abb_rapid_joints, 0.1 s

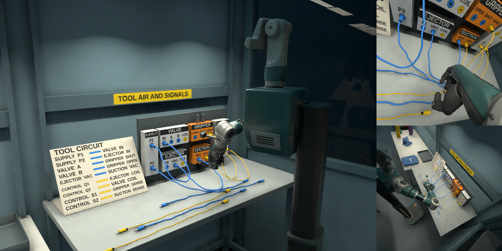R joints 51 58 -80 133 35 -92 116, 393 -156 143, -10 23 -97, 75 -62 -22, 14, tips 17 27 106, 17 68 108, 6 43 74, -10 40 66, -21 39 60. Torso joints 852. Base. Camera -340 1050 661, 58 -79 -21, -81 -59 1
MoveAbsJ [51.4,58.4,-79.8,132.9,35.3,-91.6,116.4], vmax, fine, tool0;
g_MoveTo 13.8;
Set_thumb [16.8,26.6,106.0];
Set_index [17.2,67.6,107.7];
Set_middle [6.3,43.0,73.8];
Set_ring [-9.6,40.3,66.0];
Set_little [-21.5,39.2,59.6];
Set_torso [852.2];
Set_base [0.0,0.0,0.0];

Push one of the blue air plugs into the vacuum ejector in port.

MoveAbsJ [49.7,64.7,-81.7,134.2,31.0,-89.8,110.9], vmax, fine, tool0;
g_MoveTo 13.9;
Set_thumb [16.6,26.3,105.8];
Set_index [17.0,67.4,107.6];
Set_middle [6.3,43.0,74.0];
Set_ring [-9.6,40.3,66.2];
Set_little [-21.0,39.4,58.7];
Set_base [-0.1,0.0,0.0];
